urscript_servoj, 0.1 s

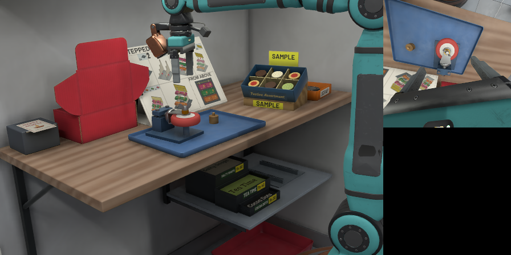R joints -35 -5 98 0 87 -12, 504 315 207, -1 0 -100, -73 68 0, 110. Camera -773 844 474, 88 -38 -30, -41 -91 -4
servoj([-0.6175, -0.0887, 1.7114, 0.0028, 1.5207, -0.2071])
rq_move(1)

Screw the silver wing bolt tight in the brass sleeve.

halt
